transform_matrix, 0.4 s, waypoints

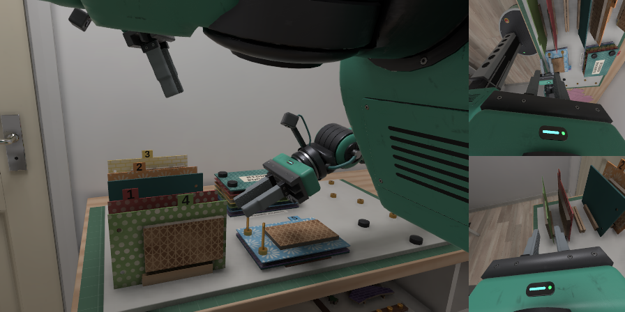R 390 147 977, 0 89 -46, 100 0 0, 31. L 436 261 1176, -14 -34 -93, 92 -40 1, 28. Base. Camera -116 355 1211, 91 -33 -26, -34 -94 2
right matrix: 0.003 1.000 0.002 0.390 0.459 -0.003 0.888 0.147 0.888 -0.002 -0.459 0.977; gripper: 0.031
left matrix: 0.375 0.916 -0.141 0.436 0.850 -0.400 -0.343 0.261 -0.371 0.009 -0.929 1.176; gripper: 0.028
base: 0.000 0.000 0.000

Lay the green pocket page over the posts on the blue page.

right matrix: -0.024 1.000 0.005 0.392 0.452 0.006 0.892 0.214 0.892 0.023 -0.452 0.944
left matrix: 0.375 0.916 -0.141 0.437 0.850 -0.400 -0.344 0.262 -0.371 0.009 -0.928 1.175
